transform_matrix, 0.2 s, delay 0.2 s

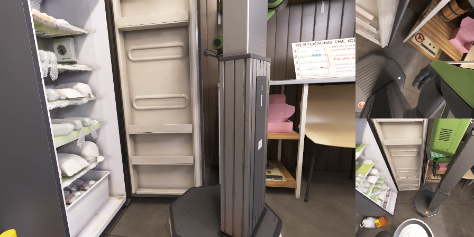R 41 -153 853, -39 53 -75, 17 -76 -62, 54, tips 15 12 124, 21 81 126, 4 82 126, -13 81 122. Base. Camera -366 763 882, 61 -77 -19, -79 -62 -5
matrix: 0.905 0.170 -0.389 0.041 0.370 -0.764 0.528 -0.153 -0.208 -0.623 -0.754 0.853; gripper: 0.054; thumb: 0.015 0.012 0.124; index: 0.021 0.081 0.126; middle: 0.004 0.082 0.126; ring: -0.013 0.081 0.122
base: 0.000 0.000 0.000

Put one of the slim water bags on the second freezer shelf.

matrix: 0.905 0.169 -0.390 0.041 0.371 -0.764 0.529 -0.153 -0.208 -0.623 -0.754 0.853; gripper: 0.055; thumb: 0.015 0.011 0.124; ring: -0.013 0.082 0.122
base: 0.000 0.000 -0.136
